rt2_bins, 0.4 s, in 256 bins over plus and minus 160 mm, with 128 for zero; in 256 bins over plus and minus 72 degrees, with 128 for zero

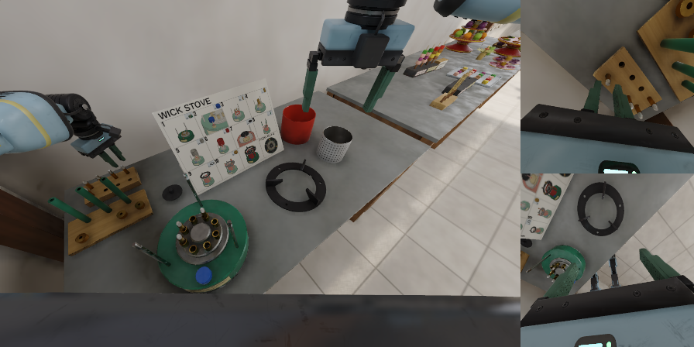R 499 -146 373, 0 0 -100, 0 -100 0, 110. L 615 519 92, 1 0 -100, -95 32 -1, 23. Base. Camera 183 0 544, 64 0 -77, 1 -100 0

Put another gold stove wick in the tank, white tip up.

0 128 128 128 128 128 128 0 128 129 117 129 129 128 202 128 128 128
